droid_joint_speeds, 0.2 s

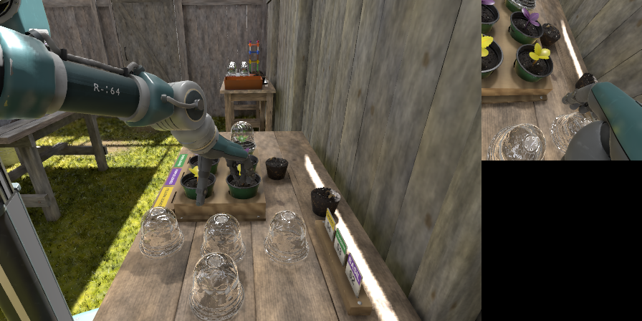R joints 19 81 -49 121 57 -34 16, 417 -256 181, 0 1 -100, 86 51 1, 96, tips 15 -13 123, 21 106 124, 4 106 125, -12 107 121, -27 101 104. Torso joints 853. Base. Camera 291 -724 470, 31 85 -43, 94 -35 -1

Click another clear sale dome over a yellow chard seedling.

[0.00, -0.01, 0.00, 0.01, -0.01, -0.01, 0.01, 0.00, 0.000, 0.000, 0.000, 0.000, 0.000, 0.000, 0.000, 0.000, 0.000, 0.000, 0.000, 0.000, 0.000, 0.000, 0.000, 0.000, -0.064, -0.125, 0.01]
